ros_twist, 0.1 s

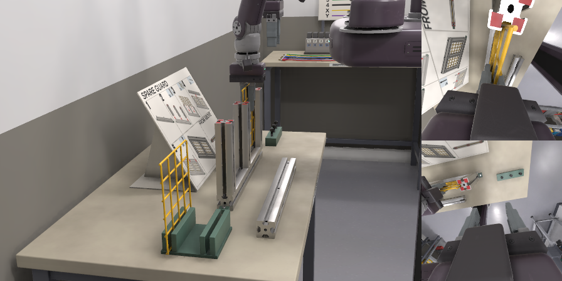R 334 -283 348, 0 0 -100, -1 -100 0, 60. L 381 -95 186, 0 0 -100, -100 1 0, 9. Base. Camera 99 1432 537, 24 -93 -28, -97 -24 -3

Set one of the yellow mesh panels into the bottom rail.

right_twist: {linear: {x: 0.000, y: 0.000, z: 0.000}, angular: {x: 0.00, y: 0.00, z: 0.00}}
right_gripper: {position: 0.060}
left_twist: {linear: {x: -0.002, y: 0.001, z: -0.019}, angular: {x: 0.00, y: 0.00, z: 0.00}}
left_gripper: {position: 0.000}
cmd_vel: {linear: {x: 0.000, y: 0.000}, angular: {z: 0.00}}
